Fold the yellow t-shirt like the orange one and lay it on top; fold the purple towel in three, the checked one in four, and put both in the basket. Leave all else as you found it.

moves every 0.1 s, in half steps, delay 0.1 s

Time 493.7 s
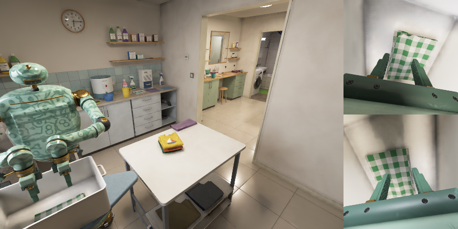C524 R340660380509599488439514578050e264618383 L367660402509599489561486422050e388616474

R500438500491500493500 L500436500491500493500
R497440504489500492507 L495438503489500492507
R495440507487500492500 L495440505487500490500
R495438507487500490507 L495440505487500490507
R495440505487500490500e493474491 L495440507487500490500
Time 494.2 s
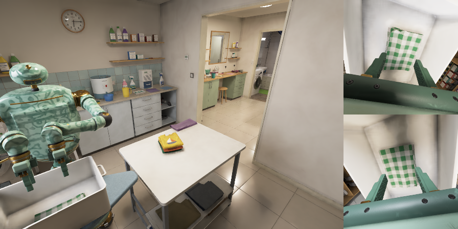C524 R339644381516596479441526576071e263610379 L367644402516596479559473424071e393607474

R497444506489500492500e497476493 L495444505489500490500
R497464504493500495500 L497464504493500495500
hold
hold
hold
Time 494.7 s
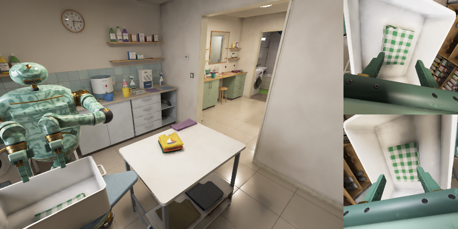C524 R339635382521594472443535574070e261605378 L367635403521594472557465426070e395601475

hold
R500498502
B494502500
B483504500
B470508500
B460511499
